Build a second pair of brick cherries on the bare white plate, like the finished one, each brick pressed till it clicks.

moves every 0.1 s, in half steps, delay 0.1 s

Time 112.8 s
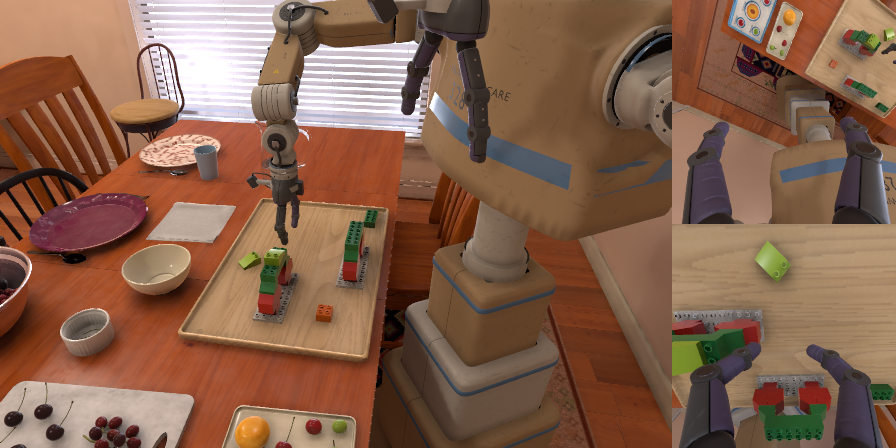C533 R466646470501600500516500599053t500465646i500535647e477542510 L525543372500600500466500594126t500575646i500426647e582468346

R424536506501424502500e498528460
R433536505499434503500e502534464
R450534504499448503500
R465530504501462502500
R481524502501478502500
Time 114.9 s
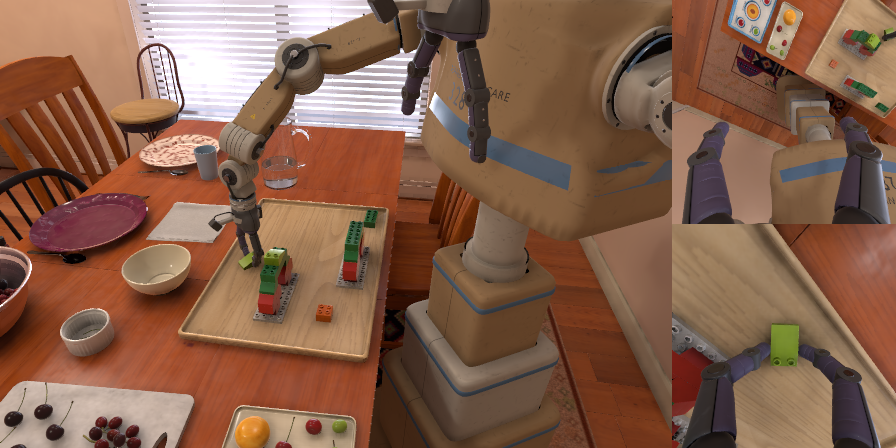C533 R443665472500600500442500582030t500477646i500523647e479558493 L526543372500600500466500594126t500575646i500426647e582468346

Rt500510497i500485495
Rt500520492i500470487
R503500501t500528486i500461478
R504494500500502500500t500527487i500462479
R506486499500506500500t500527487i500461479
R513476499500516500500
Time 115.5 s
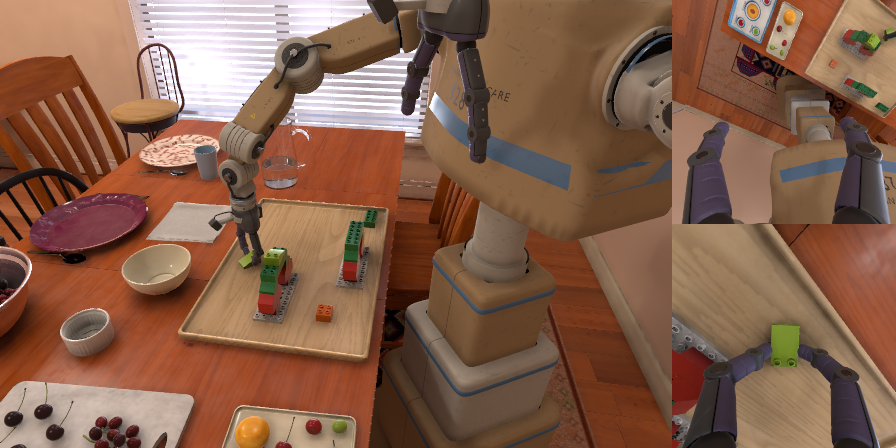C533 R444665472500600500443500582025t500480645i500521646e479557493 L525543372500600500466500594126t500575646i500426647e582468346

R523468499502526499500
R538462497500542500500
R551458498500556500500
R568456497500572500500
R578460495500582500500
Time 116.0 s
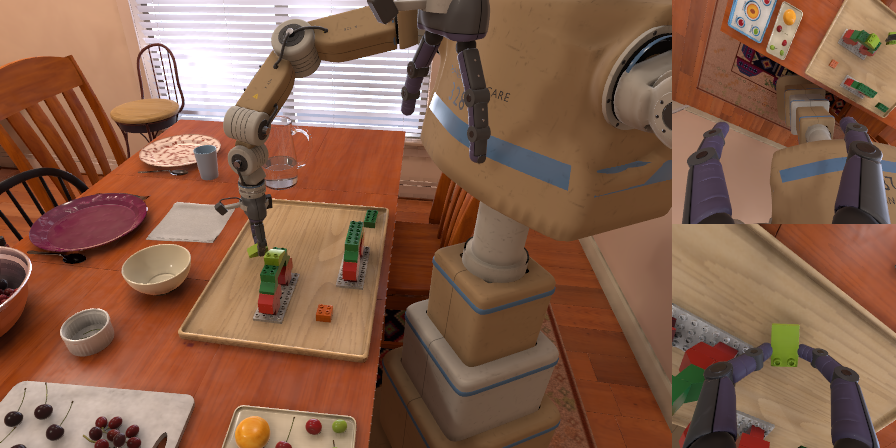C533 R451656471500600500471500596025t500480645i500521646e478550503 L526543372500600500466500594126t500575646i500426647e582468346

R584466492499586498500
R586466493499588498500
R588466492501590497500
R588466492501590497500
R586466493499588498500e501494506
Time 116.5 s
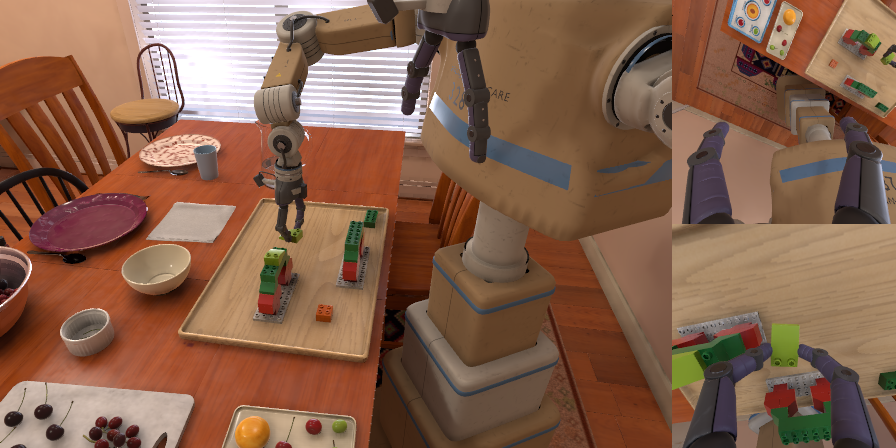C533 R473645469499600500548501588025t500480645i500521646e479549515 L526543372500600500466500594126t500575646i500426647e582468346

R588466492499590498500e493474490
R586468493499588498500e489460470
R585472494501586497500e489468464
R576482494501578497500e490478456
R564494496501566497500e492482456
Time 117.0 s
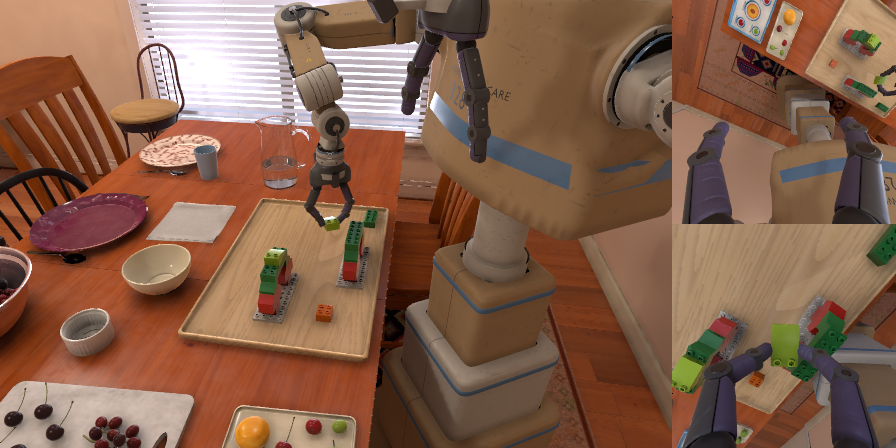C533 R495636468499600499597502526025t500480645i500521646e478544511 L526543372500600500466500594126t500575646i500426647e581468346

R547504497501550497500e494490466
R536510498501538497500
R522514499499522498500
R509514501
R502508499500502500500
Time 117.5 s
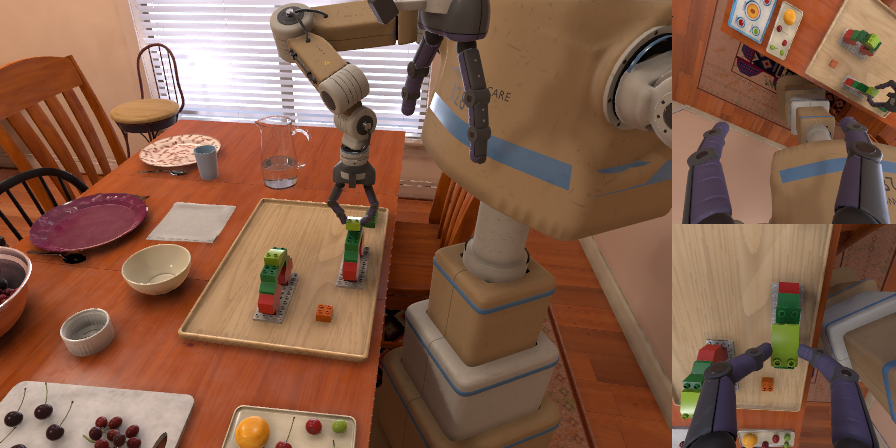C533 R506636467500600500599500484025t500480645i500521646e477544503 L526543371500600500466500594126t500575646i500426647e581468346

R502504499
hold
hold
hold
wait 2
R502512499502500499500
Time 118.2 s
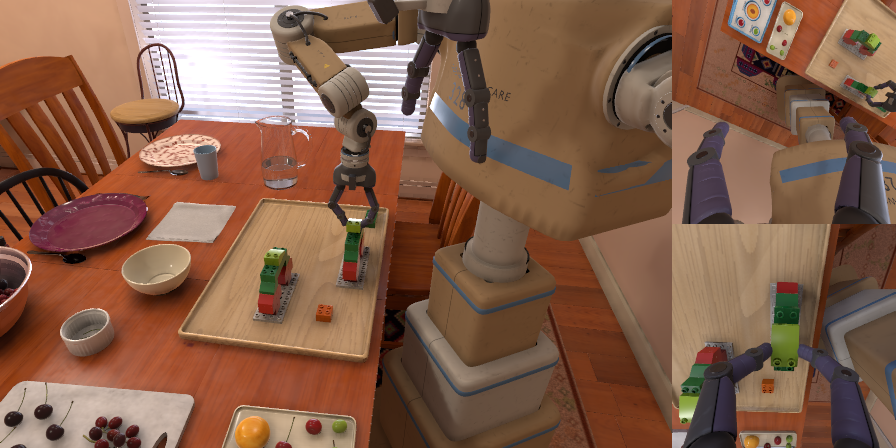C533 R506637467500600500599500483025t500480645i500521646e477545503 L526543372500600500466500594126t500575646i500426647e581468346

R502520499
R506514499
R509504501
R508504503
R503504503
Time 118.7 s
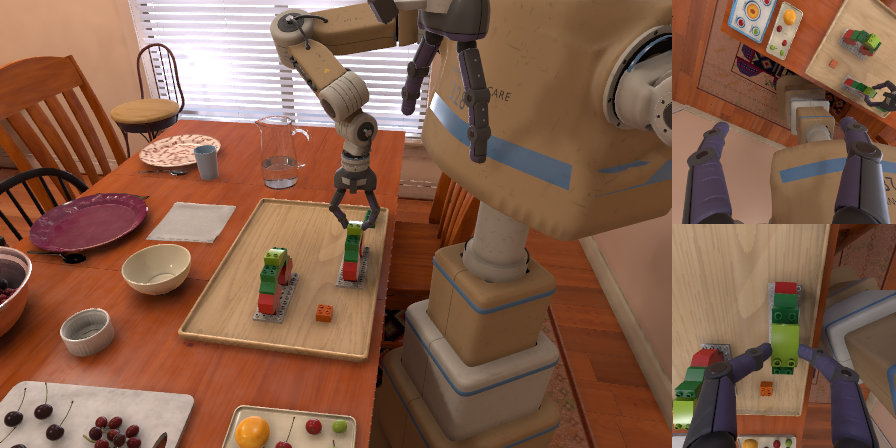C533 R507639467500600501599500483025t500480645i500521646e477546502 L526543372500600500466500594126t500575646i500426647e581468346

R499504503
R496504500
R500510500
R502518499
R502522499
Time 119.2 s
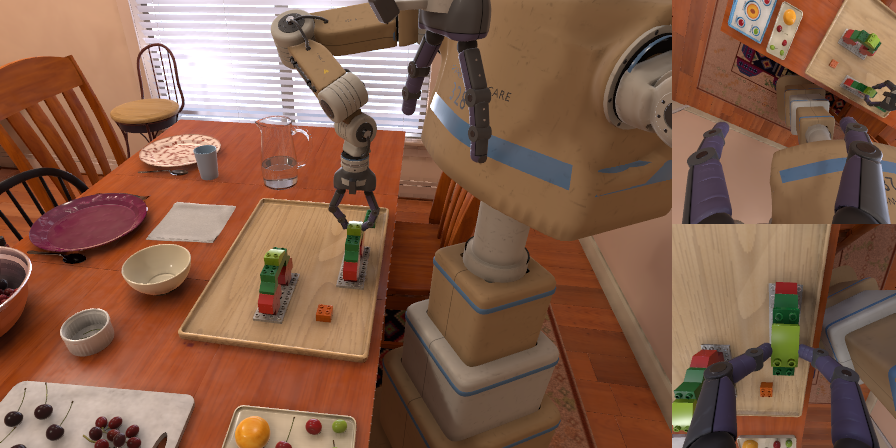C533 R507640467500600501599500483025t500480645i500521646e477547503 L526543372500600500466500594126t500575646i500426647e581468346

R503524501
R503524501
hold
hold
R502512499t500520492i500470487
R502506499t500507498i500489497
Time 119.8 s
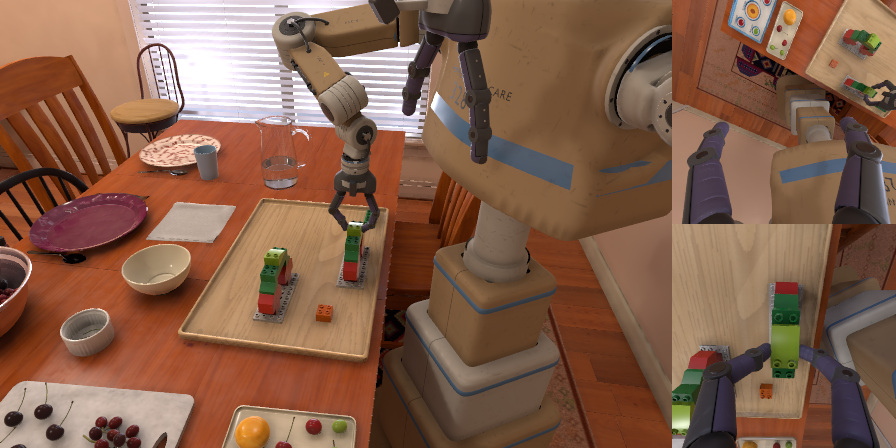C533 R507641467500600501599500483024t500480644i500521645e477548503 L526544371500600500466500594126t500575646i500426647e581468346

R502504499t500499500i500501500
R502502499t500497500i500502500
R502496499501500502500t500495500i500504500
R503486501t500481501i500517501
R501472502t500479501i500521501
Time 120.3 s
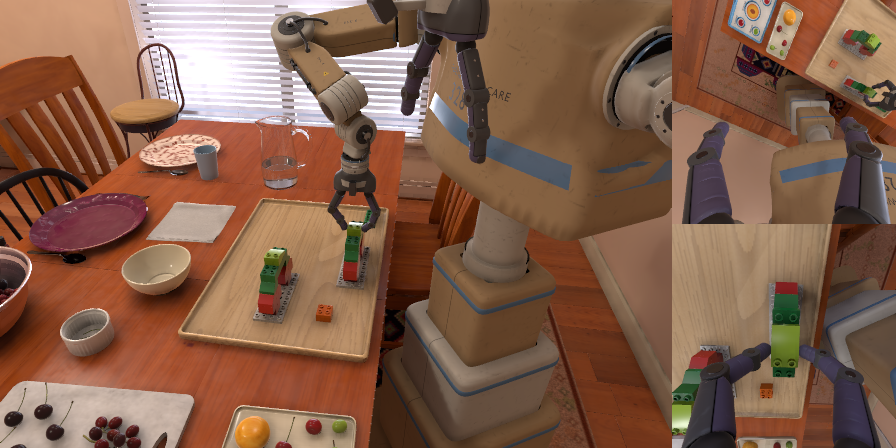C533 R507640467500600501599500483031t500477645i500525645e477547502 L525543372500600500466500594126t500575646i500426647e581468346

R501462506t500484501i500516501
R495456519i500507500
R488456533e500438541
R482462549e509432561
R478472560
